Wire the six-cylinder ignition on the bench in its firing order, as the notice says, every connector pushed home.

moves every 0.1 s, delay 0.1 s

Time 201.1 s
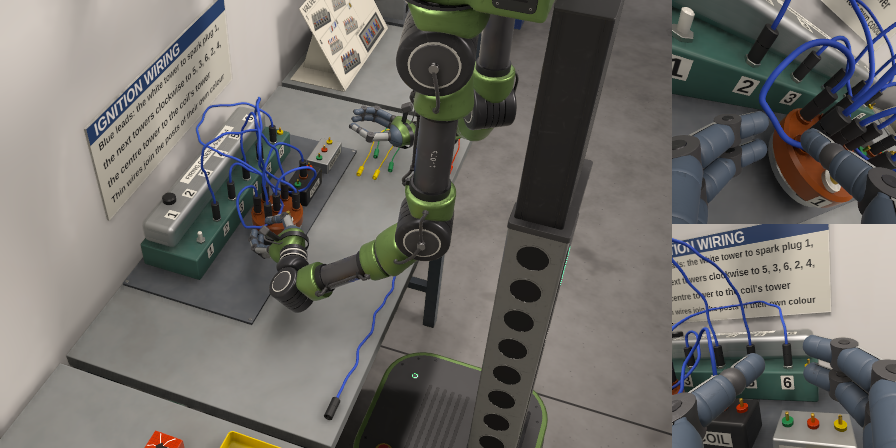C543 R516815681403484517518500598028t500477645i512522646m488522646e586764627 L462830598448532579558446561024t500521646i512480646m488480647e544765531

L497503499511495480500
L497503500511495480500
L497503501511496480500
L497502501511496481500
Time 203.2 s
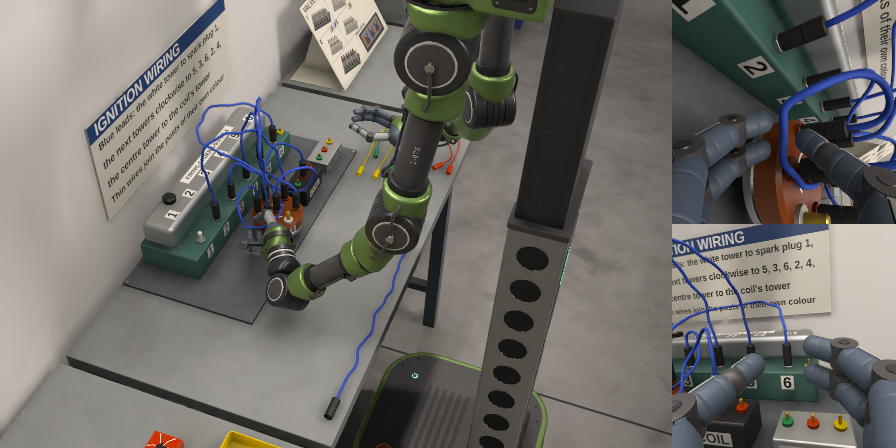C543 R516815681403484517518500598028t500477645i512522646m488522646e586764627 L457834604455534582522415548018t500518646i512483646m488483646e531764535

Lt500494500i500505500m500505500
Lt500494500
Lt500495500i500505500m500505500
Lt500499500i500501500m500501500
Lt500494498i500504499m500504499
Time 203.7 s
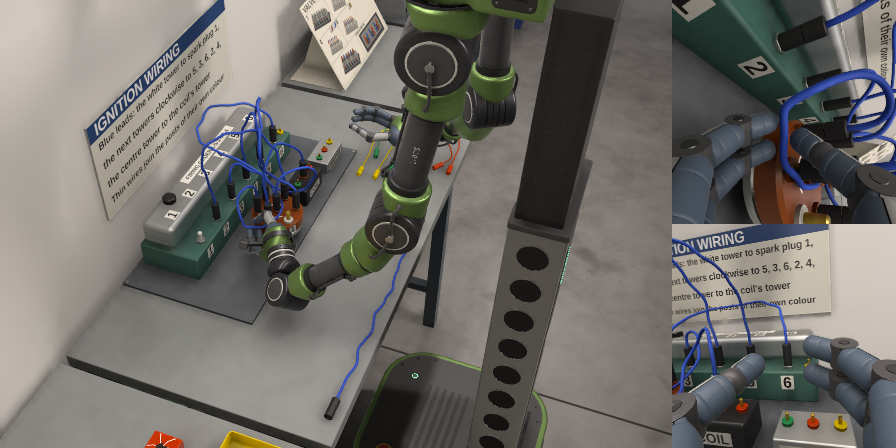C543 R516815681403484517518500598028t500477645i512522646m488522646e586764627 L457834604455535582522415548008t500512646i512488647m488488647e531764535

Lt500498500i500503500m500502500
Lt500496498i500503499m500503499
Lt500492497i500506498m500506498
L502499498t500491496i500507497m500507497
L505500495t500493497i500506498m500505498
L508498493i500505498
L509496492t500495498m500504499
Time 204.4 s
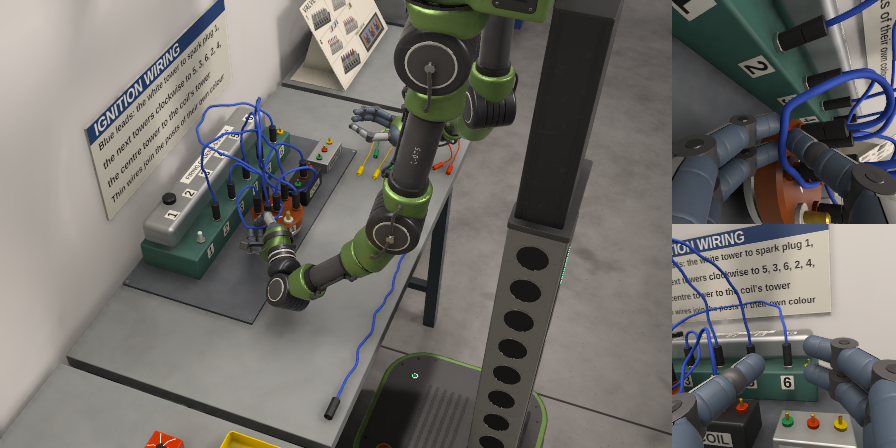C543 R516815681403484517518500598028t500477645i512522646m488522646e586764627 L457834604455535582522415548001t500509644i512490646m488491646e532764535

L508491493i500504499
L505488495m500503499
L501486499
L498487502t500496498
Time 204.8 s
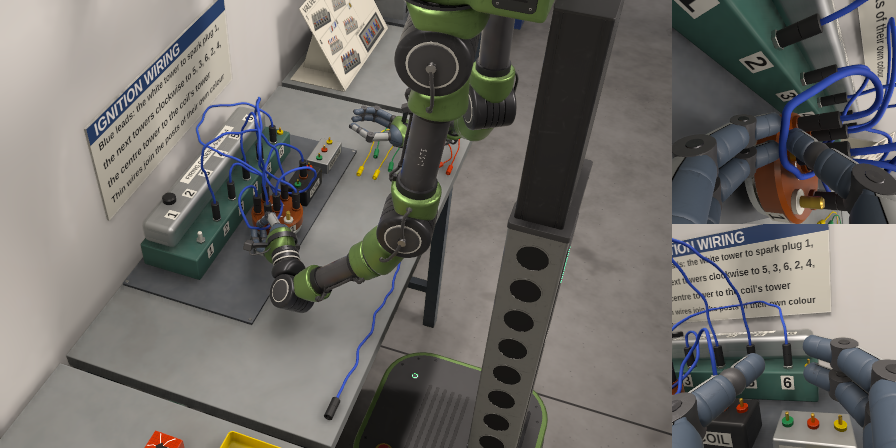C543 R516815681403484517518500598028t500477645i512522646m488522646e586764627 L459832601455535582522415548001t500509645i512490646m488491646e537765533

L495490505i500503499m500503499
L494494507t500496499
L494497507
hold
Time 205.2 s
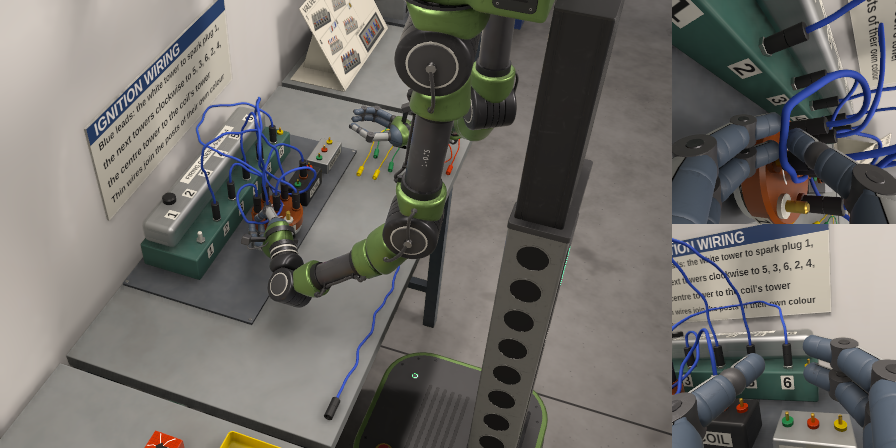C543 R516815681403484517518500598028t500477645i512522646m488522646e586764627 L458829603455535582522415548002t500509645i512490646m488491646e539765533

hold
Lm500502499
Lt500497499i500502500
hold
Lt500498499m500501500
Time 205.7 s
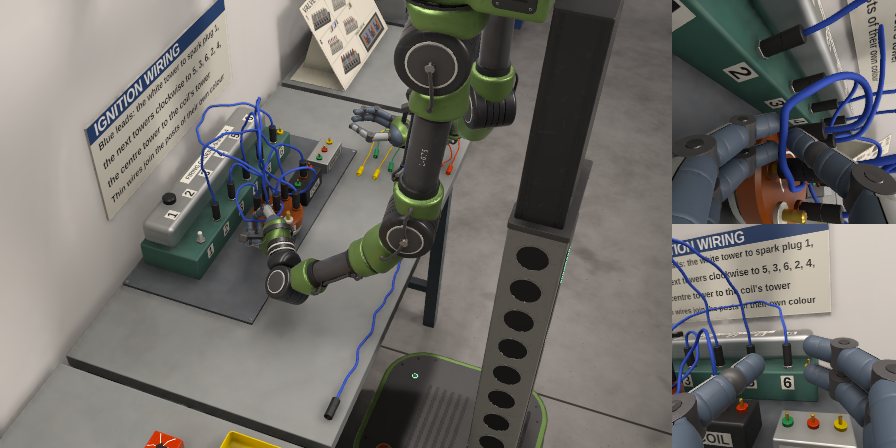C543 R516815681403484517518500598028t500477645i512522646m488522646e586764627 L457829604455535582522415548003t500510645i512489647m488491646e538765533

Lt500501499i500499499m500498500
Lt500508500i500494500m500493501
Lt500512500i500490500m500489500
Li500491500
Lm500494500
hold
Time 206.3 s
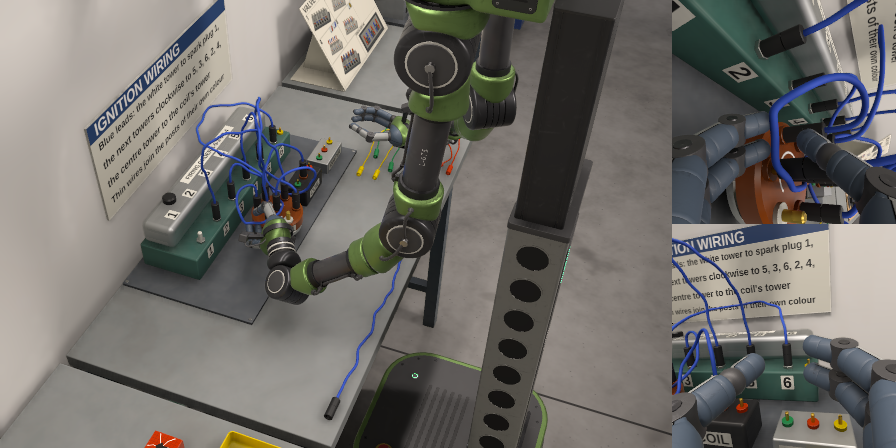C543 R516815681403484517518500598028t500477645i512522646m488522646e586764627 L457829604455535582522415548021t500520645i512481647m488482646e538765533

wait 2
L501501499
L501503498
L502504497
L502504497
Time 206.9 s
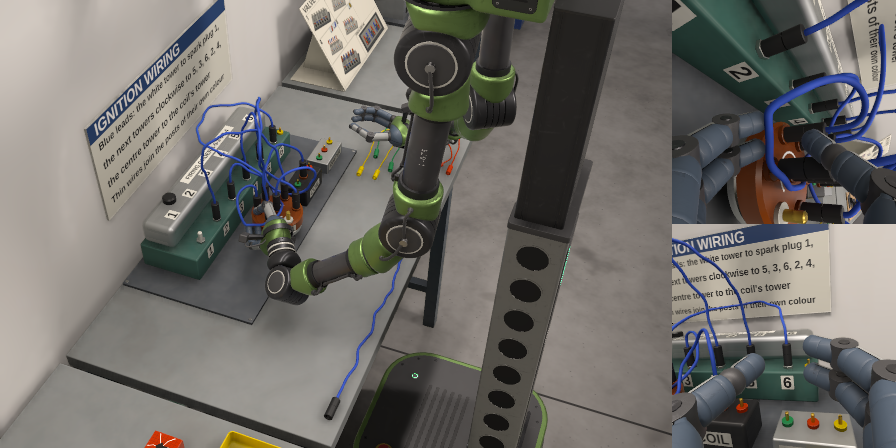C543 R516815681403484517518500598028t500477645i512522646m488522646e586764627 L457829604455535582522415548026t500522645i512479646m488479646e537765533

hold
hold
hold
hold
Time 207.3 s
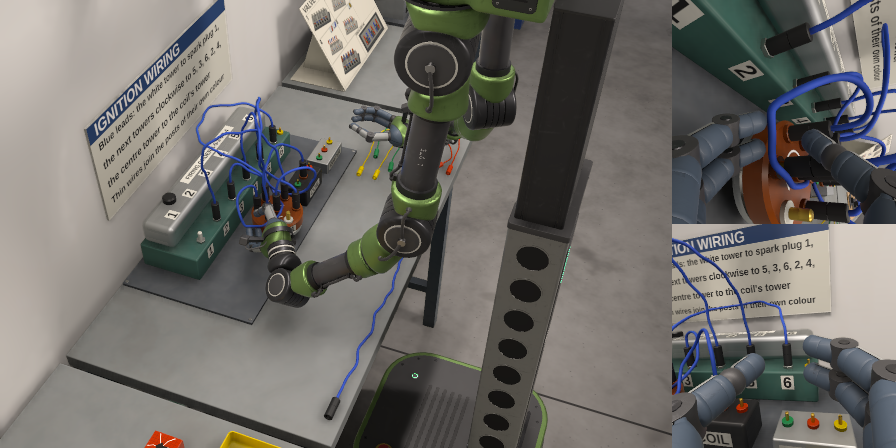C543 R516815681403484517518500598028t500477645i512522646m488522646e586764627 L457830603455534582522415548026t500522645i512479646m488479646e537765533

L501502499
L501503499
L501504499
L501505499
L501505500
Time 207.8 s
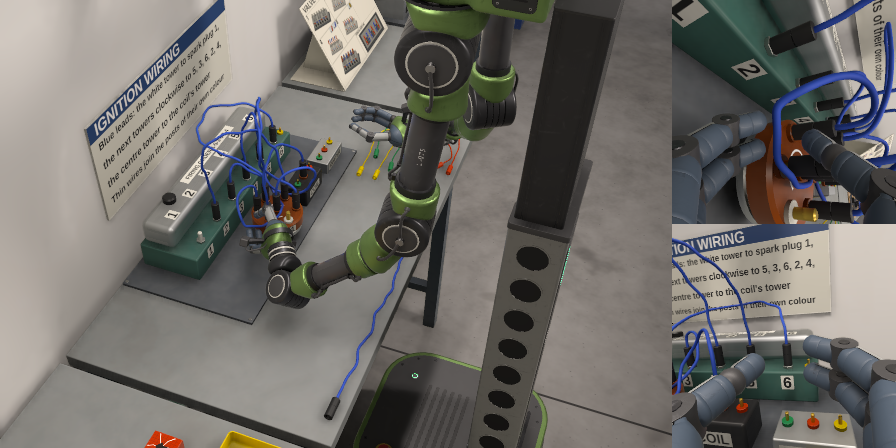C543 R516815681403484517518500598028t500477645i512522646m488522646e586764627 L457832603455535582522415548026t500522645i512479646m488479646e536764534

L501505500
hold
hold
hold
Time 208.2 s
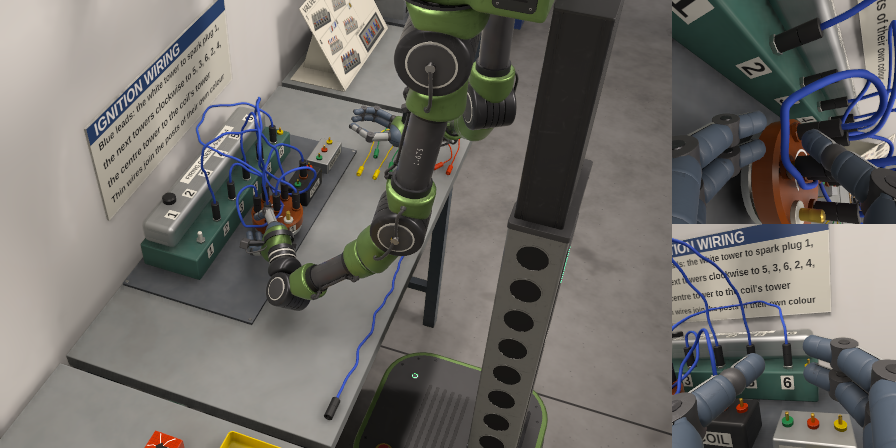C543 R516815681403484517518500598028t500477645i512522646m488522646e586764627 L457833603455534582522415548026t500522645i512479646m488479646e534764534

hold
L504497494
L506495489
L509493485499500502500
L510493484497500505500
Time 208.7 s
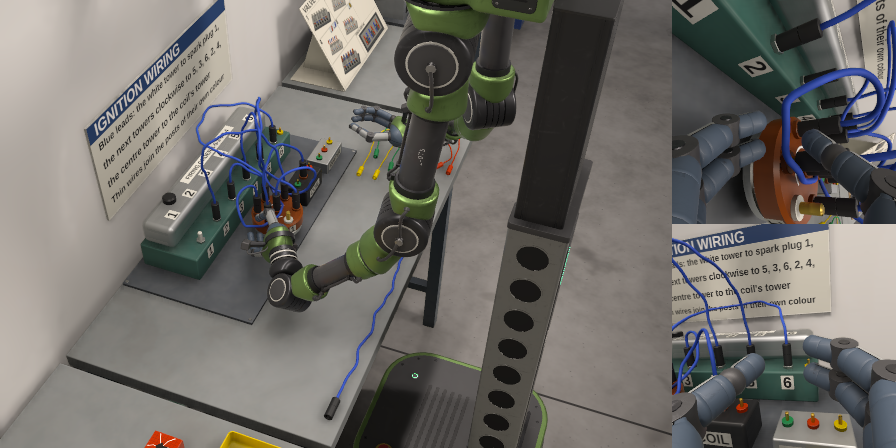C543 R516815681403484517517500598028t500477645i512522646m488522646e586764627 L458832601455535582522415548026t500522645i512479646m488479646e535764534

L509494487495501510500
L507495492492502515500
L505496496491503519500
L505496498490504520500
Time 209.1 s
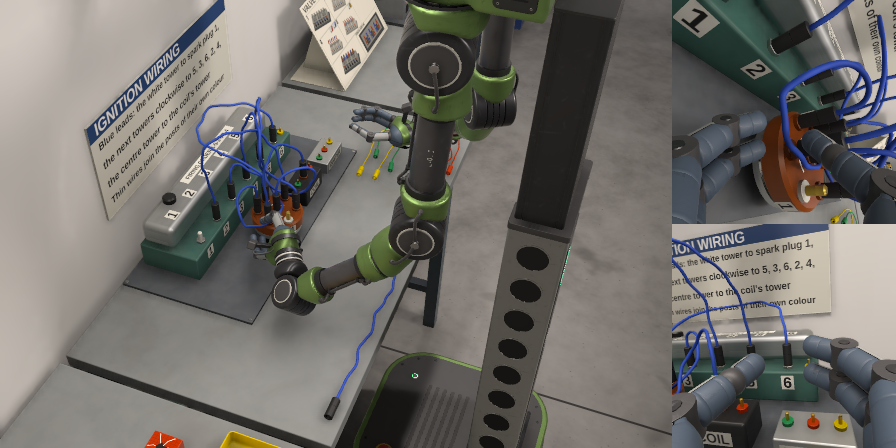C543 R516815681403484517518500598028t500477645i512522646m488522646e586764627 L460831597452534581532421553026t500522645i512479646m488479646e541765532

L505496499490504521500
L506496500490505521500
L506496502490505521500
L506495503490506521500
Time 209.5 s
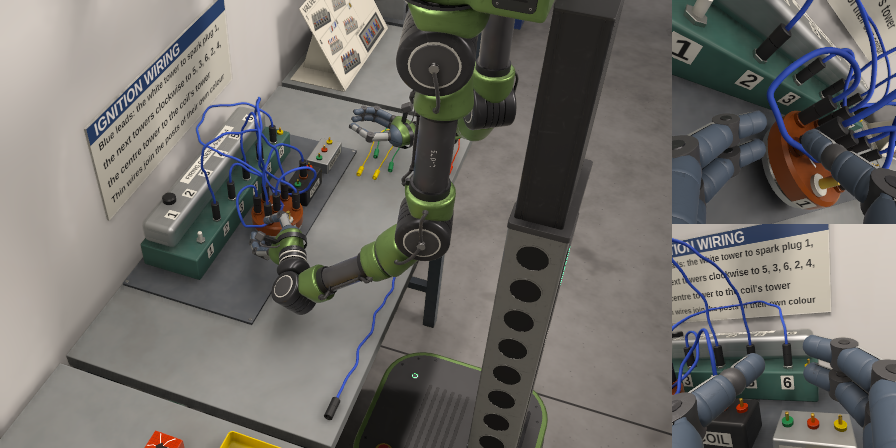C543 R516815681403484517518500598028t500477645i512522646m488522646e586764627 L462830597448532579551437559026t500522645i512479646m488479646e544765531

L507495504491506521500
L507495504491507521500
L507495505492508521500
L507494506492508521500
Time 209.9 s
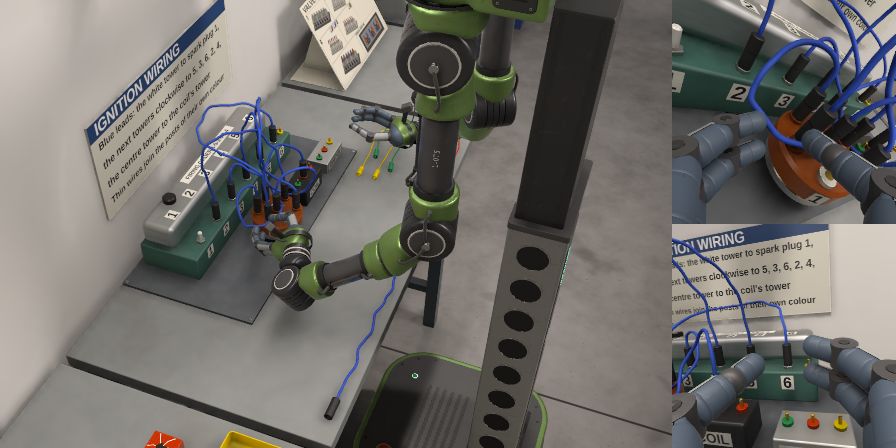C543 R516815681403484517518500598028t500477645i512522646m488522646e586764627 L464828599446528580568458560026t500522645i512479646m488479646e546765531

L507494508492508521500
L507493508493509521500
L507493509493509520500
L507493509494509519500
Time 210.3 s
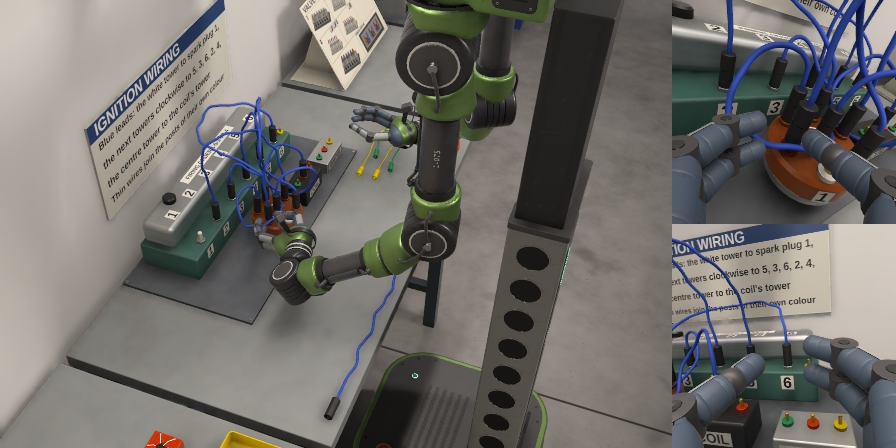C543 R516815681403484517518500598028t500477645i512522646m488522646e586764627 L466826601448522583581480556026t500522645i512479646m488479646e547765531

L505495511495508516500
L502497512496507513500
L498499514
L495501515
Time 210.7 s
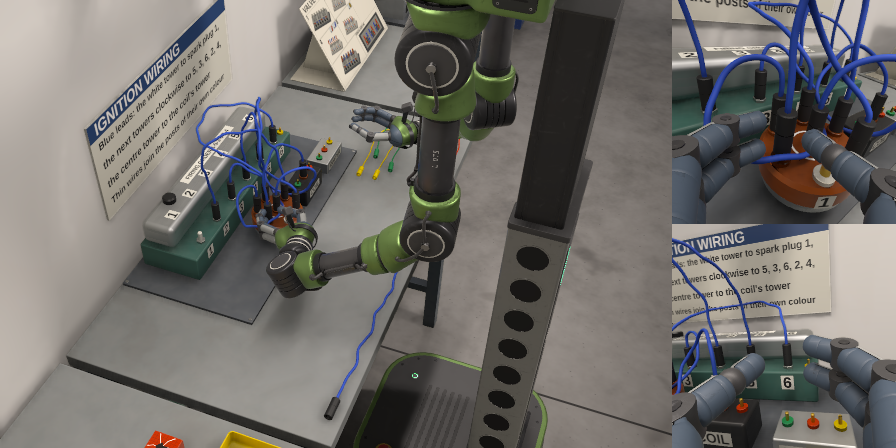C543 R516815681403484517518500598028t500477645i512522646m488522646e586764627 L467825605452518586587498549026t500522645i512479646m488479646e547765531

L494502514
L494502512
L496501508
hold
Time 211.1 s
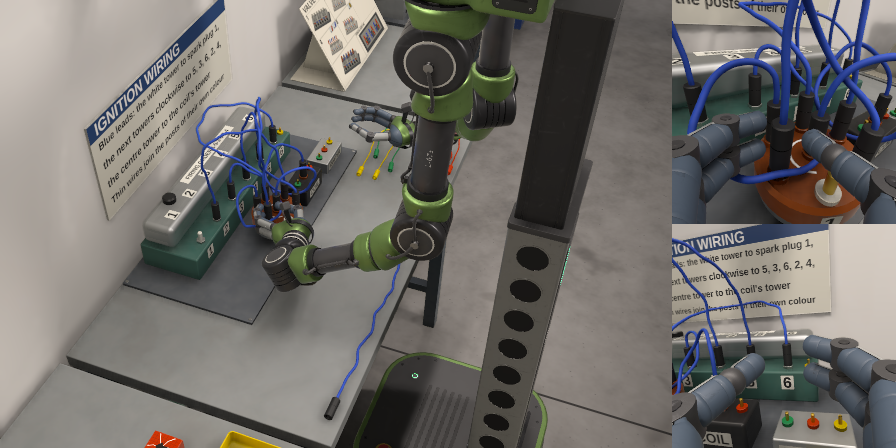C543 R516815681403484517518500598028t500477645i512522646m488522646e586764627 L465825610453518586588500548026t500522645i512479646m488479646e543765532

hold
hold
Lt500497500i500504500m500504500
Lt500496500
Lt500496500i500504500m500505500
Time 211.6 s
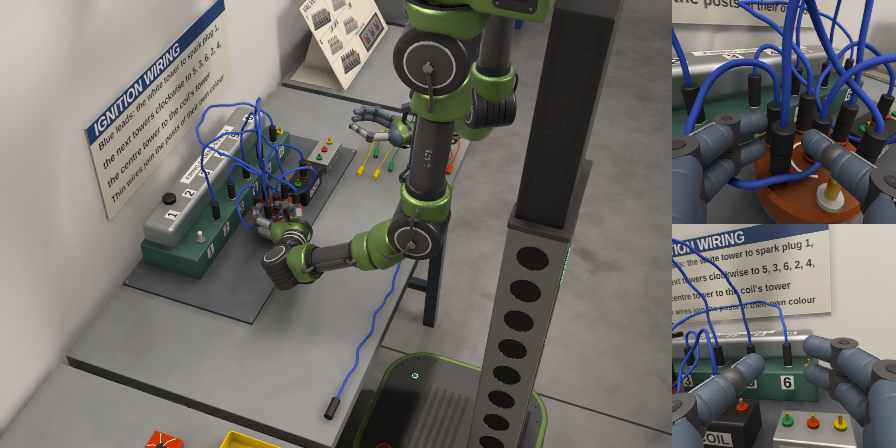C543 R516815681403484517518500598028t500477645i512522646m488522646e586764627 L464825610453518586588500548023t500521645i512480646m488481646e542765532

Lt500496500i500505500m500505500
Lt500496500m500505500
Lt500496500i500505500m500499500
Lt500496499i500504499m500504499
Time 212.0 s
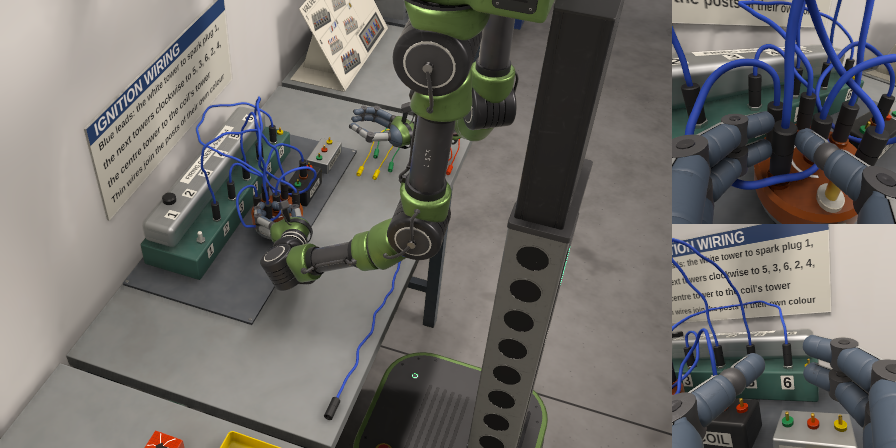C543 R516815681403484517518500598028t500477645i512522646m488522646e586764627 L464825610453518586588500548015t500516646i512485647m488484647e542765532

Lt500485493i500512495m500514495
Lt500475486i500521490m500522490
Lt500472484i500523489m500524489
L501500500i500523489
L501503500500500501500m500524489
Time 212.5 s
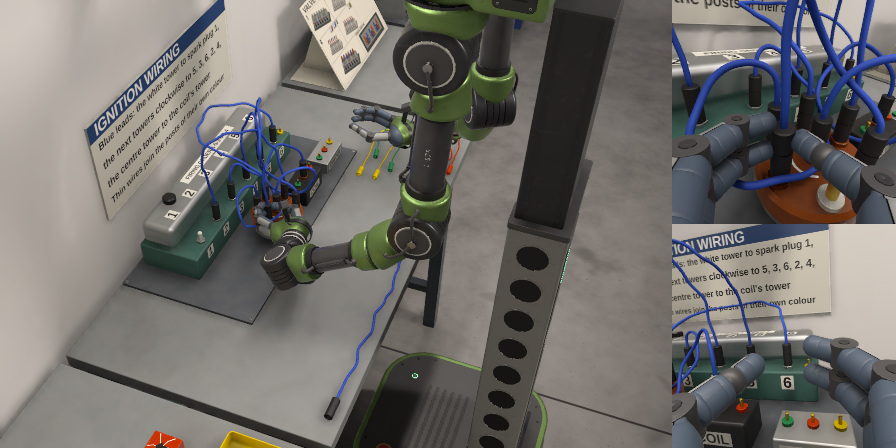C543 R516815681403484517518500598028t500477645i512522646m488522646e586764627 L464825610453518586588500548010t500513644i512486646m488486646e542765532

L502506500m500524488
L502509499500500501500i500524489
L502512499
L502514499
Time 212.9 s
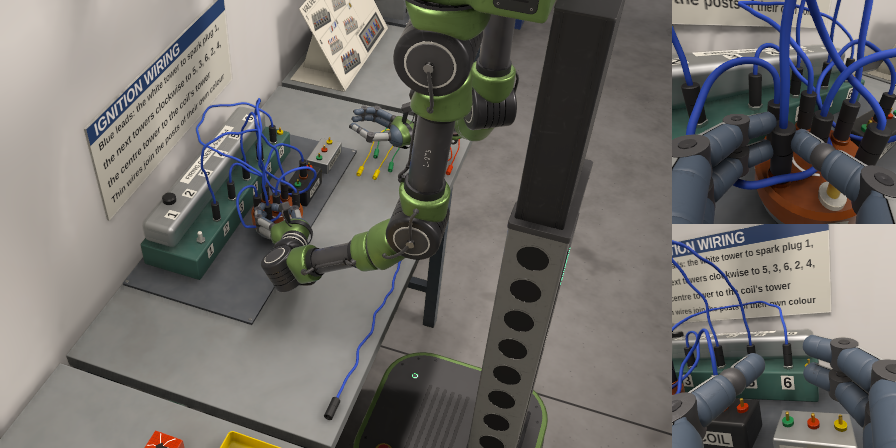C543 R516815681403484517518500598028t500477645i512522646m488522646e586764627 L464827610452517586588501548010t500513644i512486646m488486646e541765532

L501514499
hold
L502510499
L502507499
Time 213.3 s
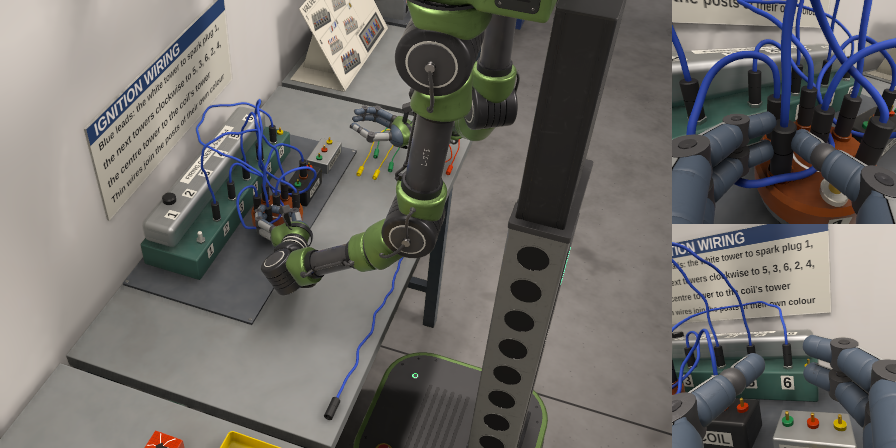C543 R516815681403484517518500598028t500477645i512522646m488522646e586764627 L464828610452515587588502548010t500513644i512486646m488486646e539765533

L501503499
L501500499
L501497500
hold
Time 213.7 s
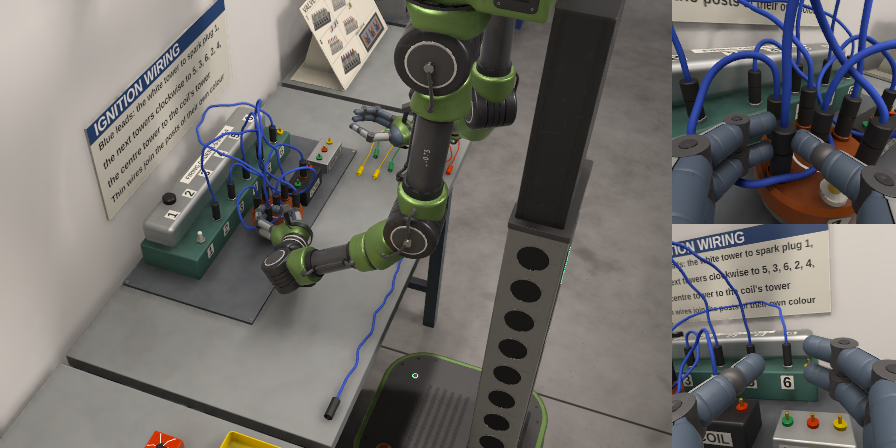C543 R516815681403484517518500598028t500477645i512522646m488522646e586765627 L464828610452517586588501548010t500513644i512486646m488486646e540765533

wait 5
Lt500486493i500512495m500512495
Lt500499500i500501500m500501500
Lt500501500i500499500m500499500
Lt500503500i500498500m500498500
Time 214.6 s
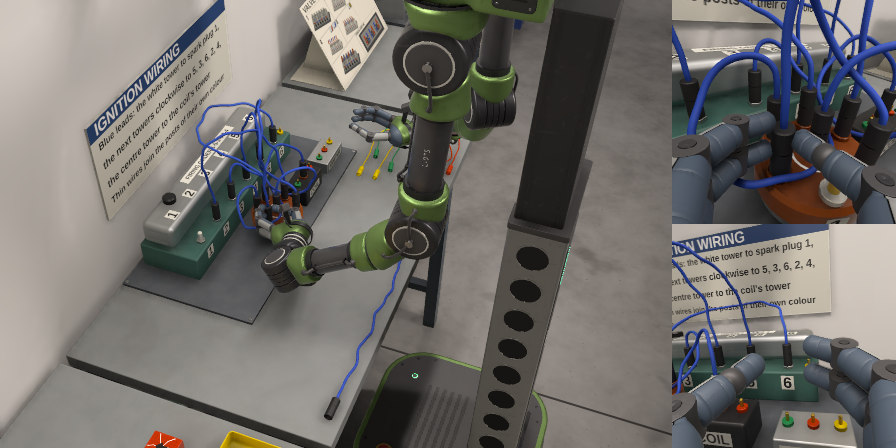C543 R516815681403484517517500598028t500477645i512522646m488522646e586764627 L465827610452517586588501548013t500514644i512485647m488484647e541765532

Lt500503500i500497500m500497500
Lt500506500i500494499m500495499
Lt500506501i500495500m500495500
hold
hold
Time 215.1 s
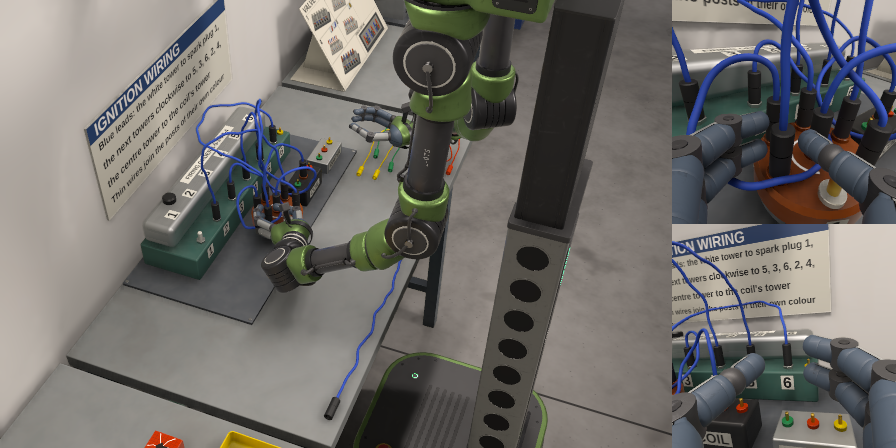C543 R516815681403484517518500598028t500477645i512522646m488522646e586764627 L464827611452517586588501548024t500520644i512480646m488480646e541765532

Lt500501501
hold
L501499499
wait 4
L501497498
L502492496
L504486494
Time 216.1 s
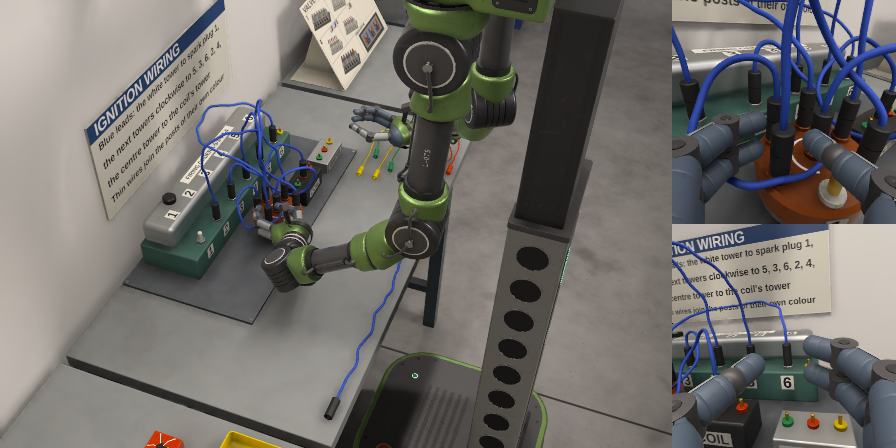C543 R516815681403484517518500598028t500477645i512522646m488522646e586764627 L464827610452517586588501548027t500523646i512479647m488478646e541765532

L505482492
L508480488
L510480483
L515482475
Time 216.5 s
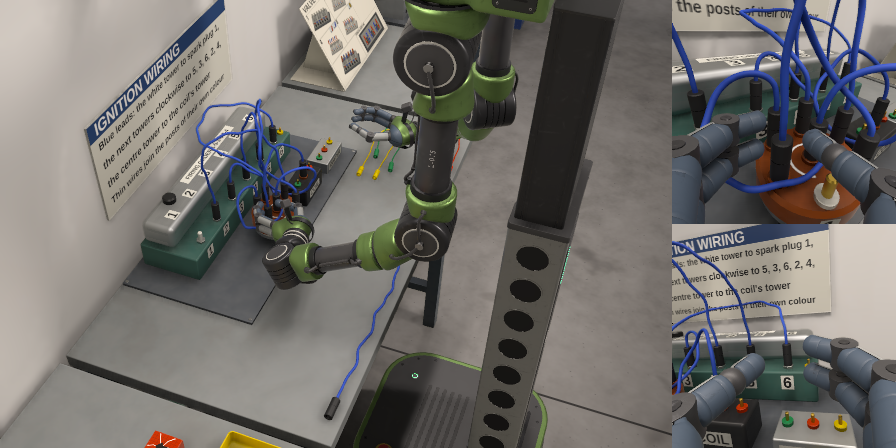C543 R516815681403484517518500598028t500477645i512522646m488522646e586764627 L466822608452517586588501548027t500523646i512479647m488478646e546765531

L519485467
L522488460
L524490457501500501500
L523496454502500502500
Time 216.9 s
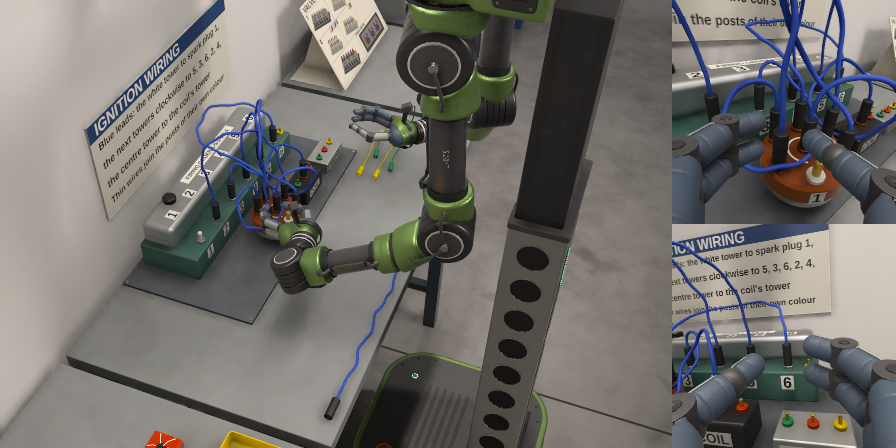C543 R516815681403484517517500598028t500477645i512522646m488522646e586764627 L471817599452518586588501548027t500523646i512479647m488478646e556764530

L521505452505500504500
L517511455507500504500
L513512463507500504500
L508508475506500503500
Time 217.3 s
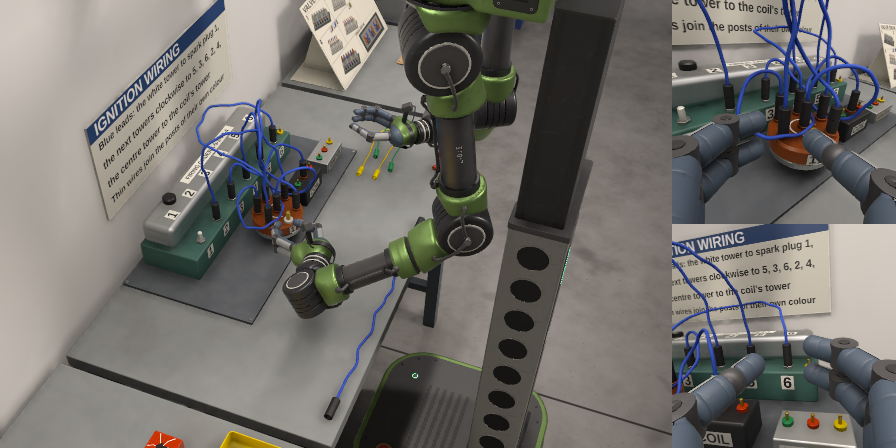C543 R516815681403484517517500598028t500477645i512522646m488522646e586764627 L478817584452513587588502548027t500523646i512478647m488478646e561763533

L505505486
hold
hold
hold
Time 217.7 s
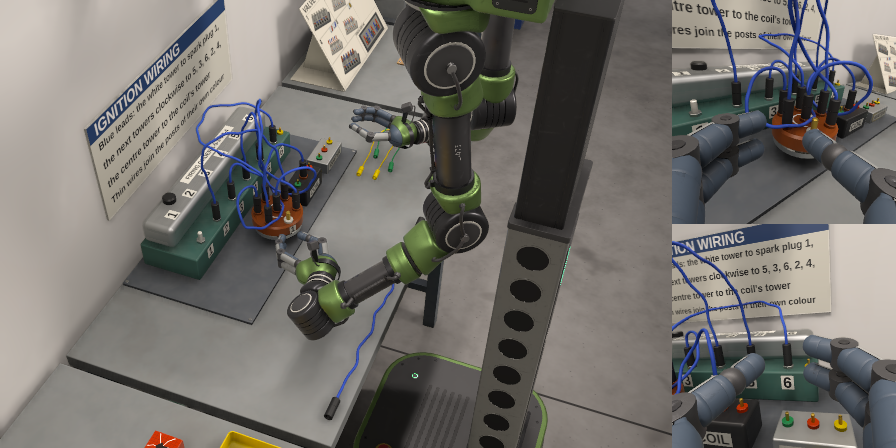C543 R516815681403484517518500598028t500477645i512522646m488522646e586764627 L480819578452507587588501548027t500523646i512478647m488478646e558763535

hold
B500499500
B500491500
B501477500
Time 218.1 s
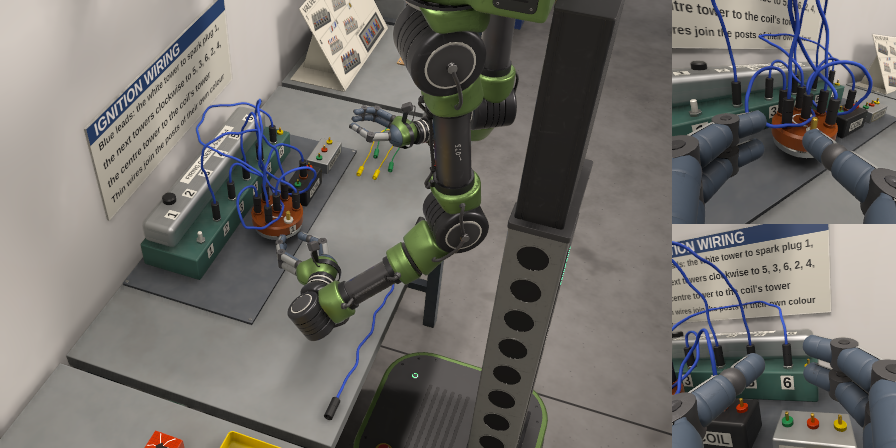C543 R516815681403484517518500598028t500477645i512522646m488522646e586764627 L480820578452507587588501548027t500523646i512478647m488478646e558763535

B501463500
L503498506 B501456500
B501457500
B501467500
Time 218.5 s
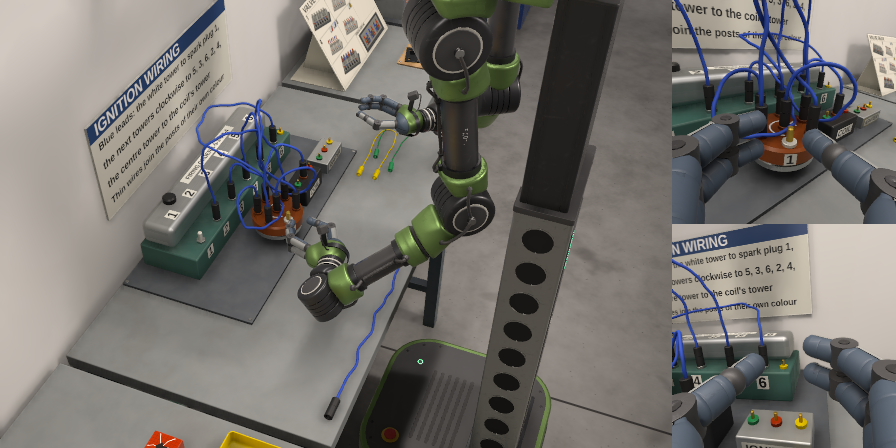C543 R522815696403484517518500598028t500477645i512522646m488522646e590765640 L485819593452507587588502548027t500523646i512478647m488478646e564763548

B500483500
R497497491501500500500
R497496489
hold
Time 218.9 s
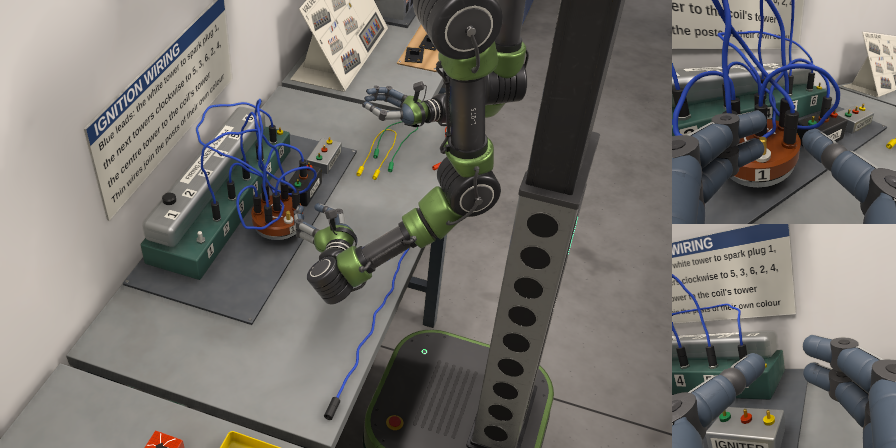C543 R524815703403484517517500598028t500477645i512522646m488522646e594764648 L488819600452507587588502548027t500523646i512478647m488478646e566764557

hold
hold
hold
hold
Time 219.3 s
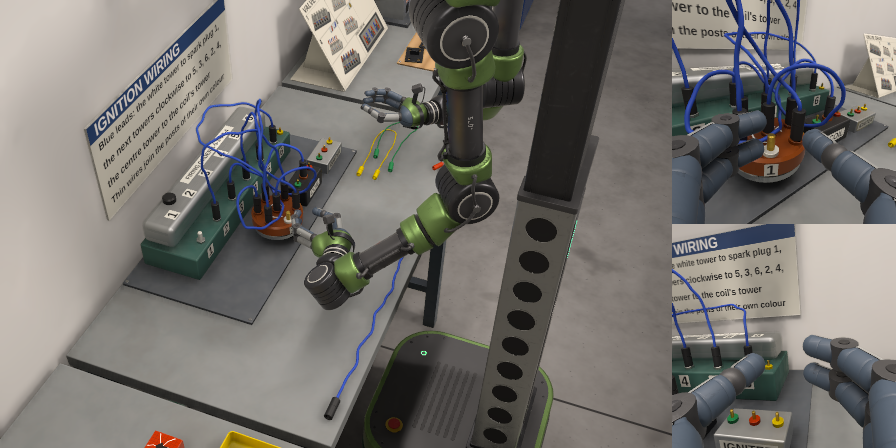C543 R524815702403484517518500598028t500477645i512522646m488522646e594764648 L488819598452507587588501548027t500523646i512478647m488478646e566763556

hold
hold
hold
hold
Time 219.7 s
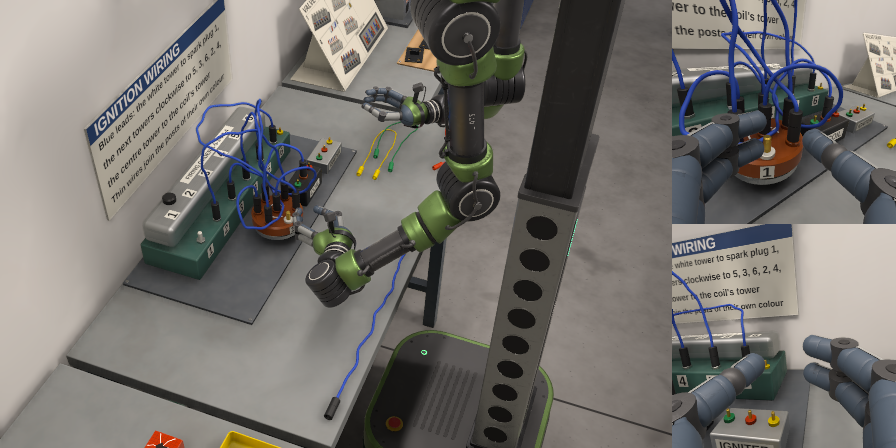C543 R524815702403484517517500598028t500477645i512522646m488522646e594764648 L488819599452507587588502548027t500523646i512478647m488478646e567763556

hold
hold
R499500498501498498500 L500500497498501501500
R496500493502496496500 L498501493495501502500
